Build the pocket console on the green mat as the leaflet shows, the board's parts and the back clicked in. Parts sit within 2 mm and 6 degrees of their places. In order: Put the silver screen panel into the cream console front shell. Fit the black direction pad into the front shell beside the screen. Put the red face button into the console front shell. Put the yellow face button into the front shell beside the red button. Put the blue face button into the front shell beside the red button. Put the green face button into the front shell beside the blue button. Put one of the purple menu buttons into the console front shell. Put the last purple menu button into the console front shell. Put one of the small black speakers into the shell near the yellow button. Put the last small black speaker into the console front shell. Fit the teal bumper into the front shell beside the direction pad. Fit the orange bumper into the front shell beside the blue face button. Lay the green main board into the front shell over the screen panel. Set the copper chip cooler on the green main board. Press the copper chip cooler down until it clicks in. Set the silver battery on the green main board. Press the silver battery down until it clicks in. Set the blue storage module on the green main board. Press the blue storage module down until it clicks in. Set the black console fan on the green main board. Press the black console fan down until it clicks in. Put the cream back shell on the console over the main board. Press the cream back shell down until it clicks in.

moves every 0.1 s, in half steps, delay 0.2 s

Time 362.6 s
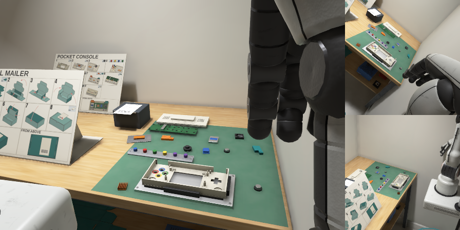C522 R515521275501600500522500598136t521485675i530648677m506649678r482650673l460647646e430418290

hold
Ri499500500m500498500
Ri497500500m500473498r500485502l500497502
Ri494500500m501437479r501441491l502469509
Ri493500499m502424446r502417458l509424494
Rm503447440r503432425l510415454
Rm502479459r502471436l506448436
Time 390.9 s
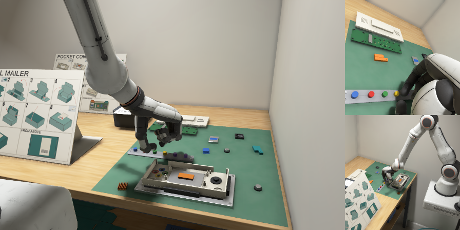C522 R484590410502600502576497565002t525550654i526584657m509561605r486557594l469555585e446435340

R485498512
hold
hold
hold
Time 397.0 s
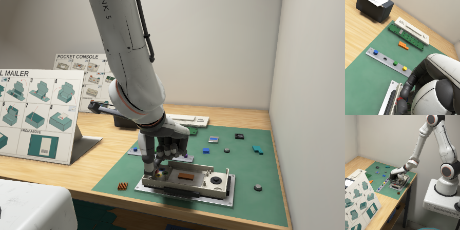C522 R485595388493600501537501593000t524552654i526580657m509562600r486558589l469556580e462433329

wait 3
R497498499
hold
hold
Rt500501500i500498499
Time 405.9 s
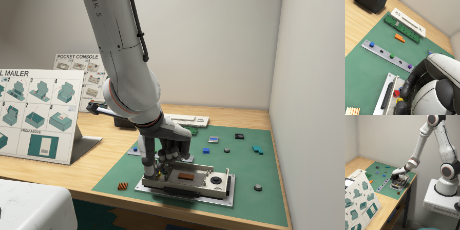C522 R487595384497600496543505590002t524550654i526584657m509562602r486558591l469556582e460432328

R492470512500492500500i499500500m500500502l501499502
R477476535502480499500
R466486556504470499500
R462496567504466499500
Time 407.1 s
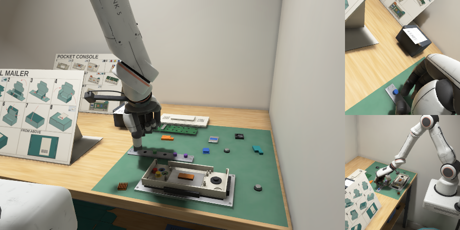C522 R468590417501600501485499599002t524550654i525584657m509562605r486557594l470555585e455436338

R496498501i499500499m500500501
Ri499500500m501500500
hold
hold
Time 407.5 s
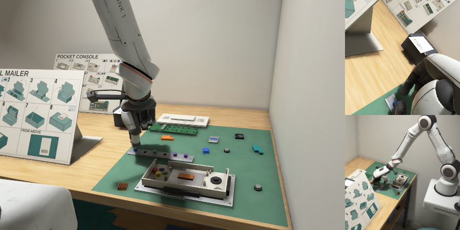C522 R466591421501600503478497597002t524550654i526584657m509561606r486557594l470555585e455438341

R502518499503500501500
R504534500
R502534499
R499520498
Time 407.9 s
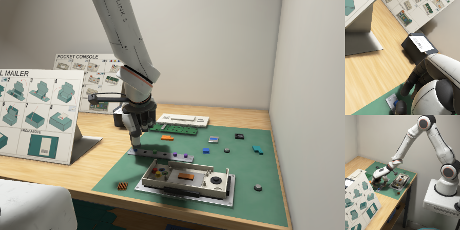C522 R466594421500600503478497597002t524550654i525585657m509561606r486557594l470555585e456440342

R499510496
hold
hold
hold
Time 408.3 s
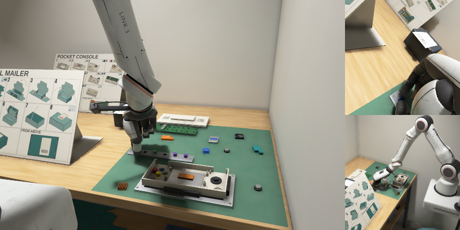C522 R466598421500600504478496597002t524550654i525585657m509561606r486557594l470555585e458443346

Rt500505500i500494499
hold
Ri501495500
Rt500500499i500499499
R499498498m500500497r500501498l500501498
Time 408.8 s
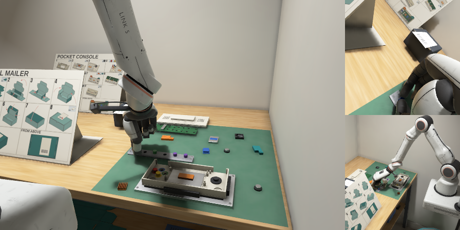C522 R466598421500600504478496597000t524553655i526581657m509561605r486557594l470555585e458443346

Rm500500496r500501497l500501497
R501496497t500501500i500499500m500500496r500501496
R501494497l501500498
Rm500500498
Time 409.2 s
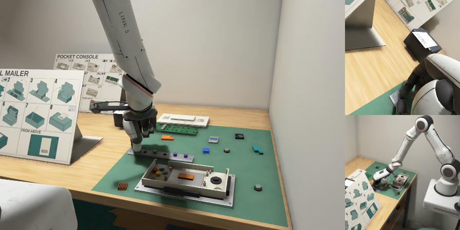C522 R466598421500600504478496597000t524552654i526580656m509561602r486558591l469556582e458443346

R500494500r500500499
R500494500l500500499
R499494498
R499488498
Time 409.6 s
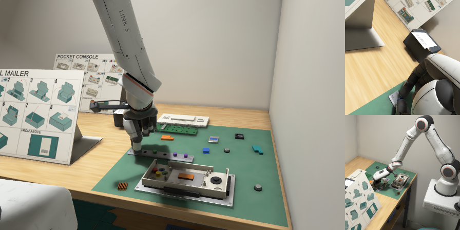C522 R466597422500600504478496597000t524553654i526580657m509562600r486558589l470556581e458443345

R499476498
R508466488498502501500
R522458470496506501500
R538462448496510501500
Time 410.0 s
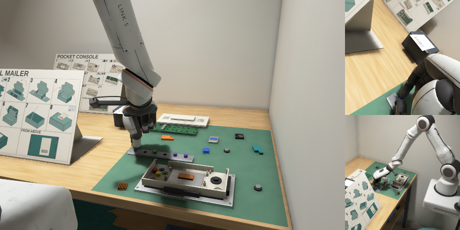C522 R466593421500600504478496598000t524553654i526580657m509562600r486558589l469556580e457441344

R553478427494514502500
R561494415494516502500
R564500412494514502500
R561504415494514500500
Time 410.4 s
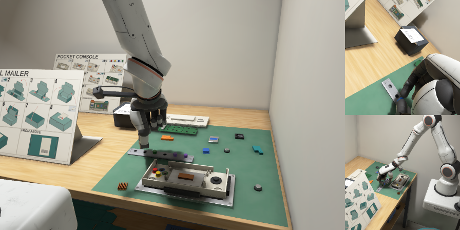C522 R476587409499600501487499599000t524553654i526580657m509562600r486558589l469556580e458434334

R551512428494512500500t501501499
R534522450494508500500
R516530476
R502528495
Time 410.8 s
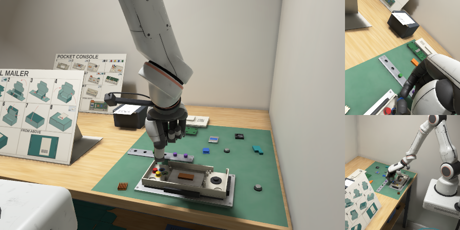C522 R488589392498600498497502600000t525553654i526580657m509562600r486558589l469556580e463432326

R498514501
hold
hold
R500500500
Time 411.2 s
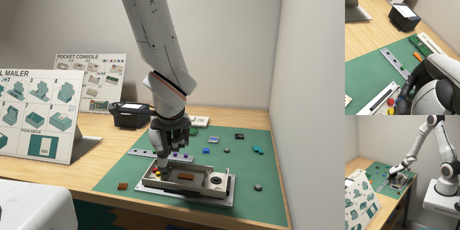C522 R489593390498600497497503600000t525553654i526580657m509562600r486558589l469556580e467435328

R502502499
R502504499
R499506498
R499506498
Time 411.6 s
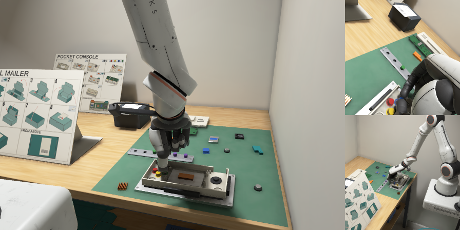C522 R490594391498600497497503600000t525553654i526580657m509562600r486558589l469556580e467435328

R499504498
hold
hold
hold
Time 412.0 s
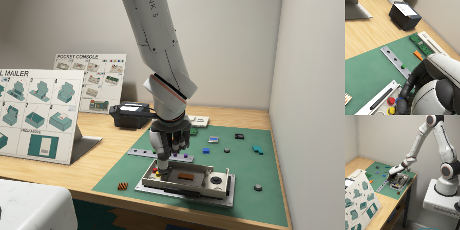C522 R490595391498600497497503600000t525553654i526580657m509562600r486558589l469556580e468436329

Rt500501500
Rt501500500i500499500
Rt500499500i500501500
Rt500498500i500502500
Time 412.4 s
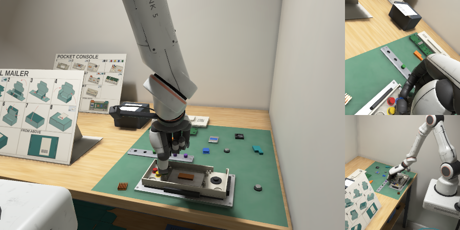C522 R490595391498600497497503600000t525553654i526580657m509562600r486558589l469556580e468436329

Ri500504500m500500501r500500501l500500501
Rt499498500m500500503r500500503l500500502
Rl500500502
Rm499500503r500500503l501500502
